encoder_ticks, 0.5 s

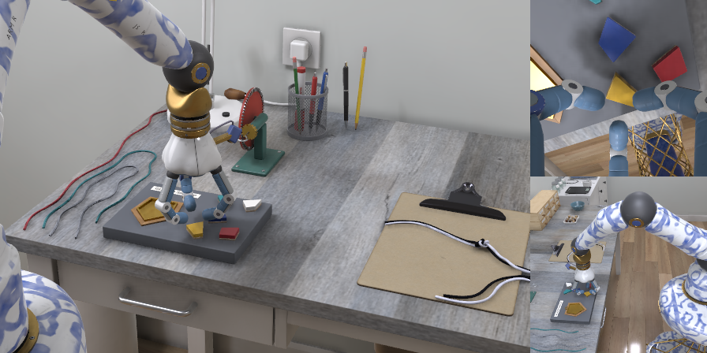R joints -16 49 -35 98 38 44 109, 545 -74 802, 1 0 -100, -83 -55 -1, 28, tips 0 -22 133, 19 11 133, -19 11 133. Torso joints 503. Base. Camera -585 -537 1483, 86 26 -45, 30 -95 1
1864,2605,1653,3165,2481,2554,3293,28,0,-22,133,19,11,133,-19,11,133,503,0,0,2048

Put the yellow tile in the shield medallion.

1866,2609,1657,3166,2485,2548,3290,28,0,-22,133,19,11,133,-19,11,133,503,0,0,2048
